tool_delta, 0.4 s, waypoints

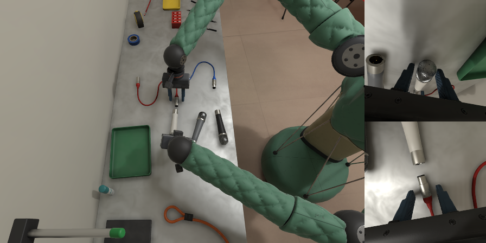R -50 837 517, -2 96 -29, -100 0 7, 44. L -62 830 322, -19 84 52, -96 -26 7, 44. Camera 855, -3 90 43, 100 3 0

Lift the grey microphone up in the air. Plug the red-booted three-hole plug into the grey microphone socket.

R500500492500500500501 L494500480500500500500
